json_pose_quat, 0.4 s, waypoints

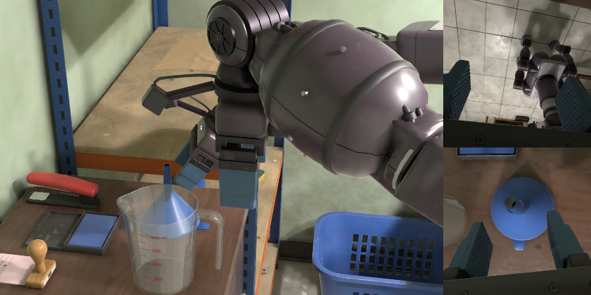R 744 -18 1064, 57 12 -81, 19 -98 0, 62. L 591 351 1288, 0 0 -100, 0 -100 0, 94. Camera 504 1034 1691, 14 -87 -47, -99 -17 0
{"right": {"position": [0.744, -0.018, 1.064], "rotation": [0.032, -0.948, -0.092, -0.305], "gripper": 0.062}, "left": {"position": [0.591, 0.351, 1.288], "rotation": [0.001, 1.000, 0.000, 0.001], "gripper": 0.094}}

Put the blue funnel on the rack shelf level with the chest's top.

{"right": {"position": [0.784, -0.011, 1.053], "rotation": [0.035, -0.935, -0.093, -0.341], "gripper": 0.056}}
